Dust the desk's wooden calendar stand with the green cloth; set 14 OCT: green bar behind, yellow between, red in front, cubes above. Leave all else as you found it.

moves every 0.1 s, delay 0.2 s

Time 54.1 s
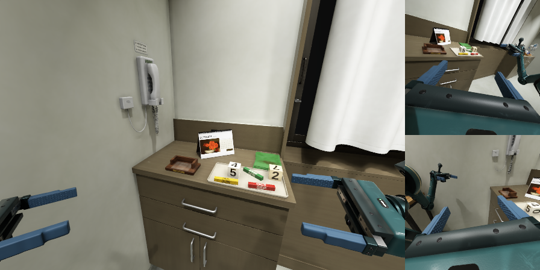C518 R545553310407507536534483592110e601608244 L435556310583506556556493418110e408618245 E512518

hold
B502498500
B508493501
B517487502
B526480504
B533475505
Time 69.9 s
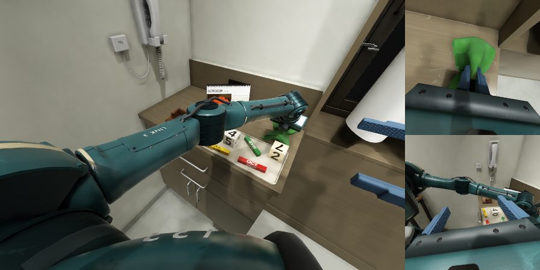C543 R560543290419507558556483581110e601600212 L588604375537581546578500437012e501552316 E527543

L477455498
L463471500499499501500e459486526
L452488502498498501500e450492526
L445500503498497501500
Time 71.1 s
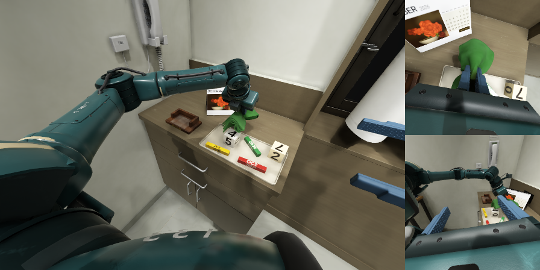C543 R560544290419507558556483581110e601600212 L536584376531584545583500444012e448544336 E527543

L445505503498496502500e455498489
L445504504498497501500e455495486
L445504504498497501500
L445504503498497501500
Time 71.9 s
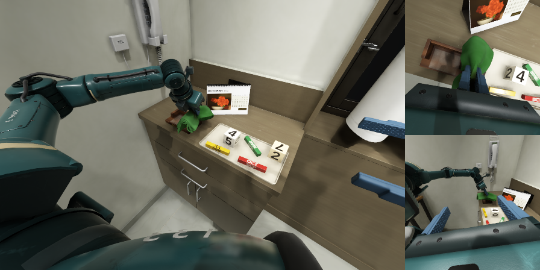C543 R560543290419507558556483581110e601600213 L490586379525587543587500450011e410543325 E527543

L494500500500499501500
hold
L501500500
L500500500500499500500
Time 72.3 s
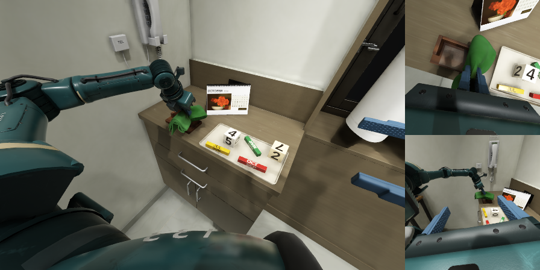C543 R560543290419507558556483581110e601600213 L484587379524587543587500451011e405543321 E527543

hold
L498506504
L494516511
L490525516
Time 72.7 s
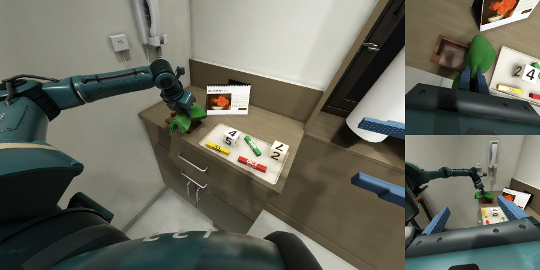C543 R560543290419507558556483581110e601600213 L484587379524587543587500452011e405543321 E527543

L488528519
L491528516
L495525510
L499521504
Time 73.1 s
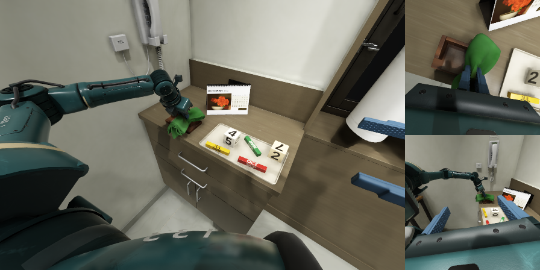C543 R560543290419507558556483581110e601600213 L480597386523587543588500452011e405545321 E527543

L502517500
R500500500
L501505498
L504505501
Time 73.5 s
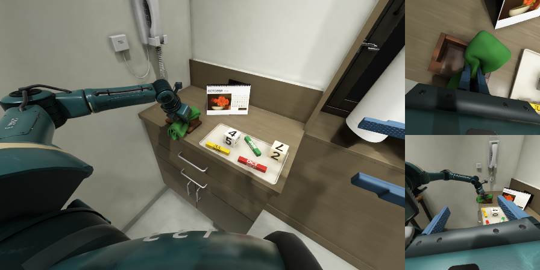C543 R560543290419507558556483581110e601600213 L480604389524586544588501452011e406548322 E527543

L508506505
L511506509
L512505511
L506505511
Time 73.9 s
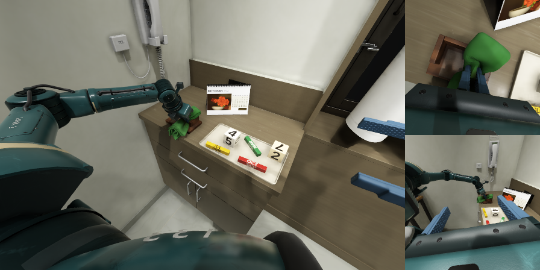C543 R560543290419507558556483581110e601600213 L481604390523587544588501452011e407548323 E527543

L497505512
L489505515
L482506518
L480506519
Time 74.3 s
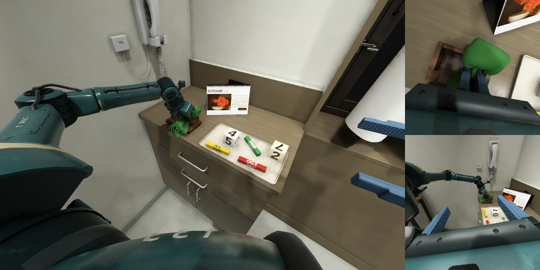C543 R560543290419506558556483581110e601600213 L481604394524587543587500451011e410549325 E527543

L481506518
L484506511
L486506502
L488506494
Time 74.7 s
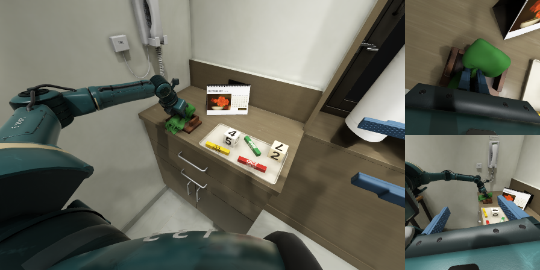C543 R560543290419506558556483581110e601600213 L474604399524587543587500451011e408549324 E527543

L488507488
L494507485
L504507485
L513507485
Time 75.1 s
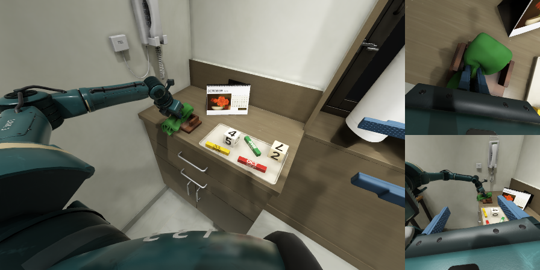C543 R560543290419506558556483581110e601600213 L470604396524586545588500452011e404548320 E527543

L518507485
L519507485
L518507485
L516507492
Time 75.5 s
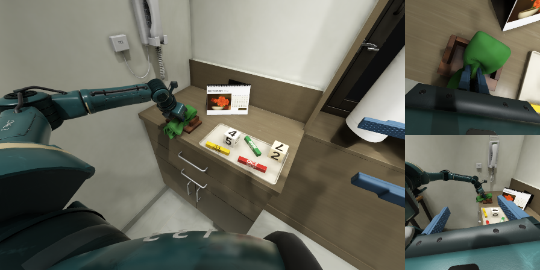C543 R560543290419507558556483581110e601600213 L476604391523586545588501452011e404548320 E527543

L513507503
L512507510
L512507512
L505507512
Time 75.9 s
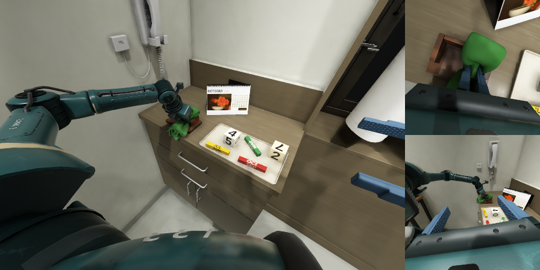C543 R560543290419507558556483581110e601600213 L481604390523587544588501452011e407549322 E527543

L496507512
L488506514
L481506517
L479507518
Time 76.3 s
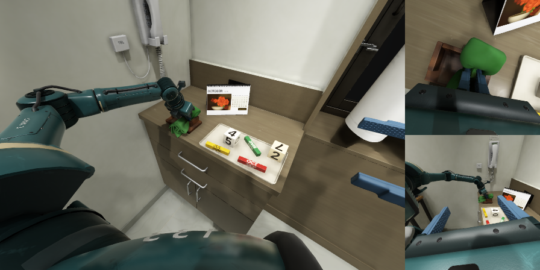C543 R560543290419506558556483581110e601600213 L482604394524587543587500451011e410550325 E527543

L481507517
L484507510
L486507502
L487507493
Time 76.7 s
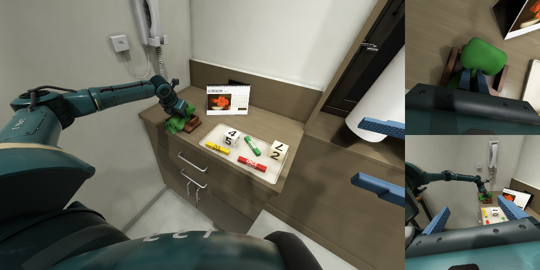C543 R560543290419506558556483581110e601600213 L475604399525587543587499451011e408550323 E527543

L486507487
L485507484
L485507483
L492507483
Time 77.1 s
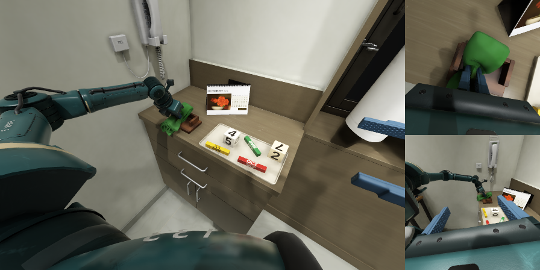C543 R560543290419506558556483581110e601600213 L470604396524586545588500452011e404549320 E527543

L504508484
L514508484
L519507484
L520507484
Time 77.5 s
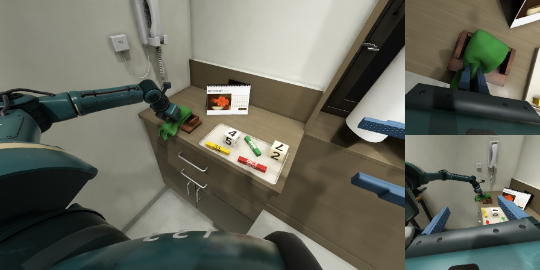C543 R560543290419507558556483581110e601600213 L469604390524586545588501452011e400548317 E527543

L521507484
L516507487498500500500
hold
hold
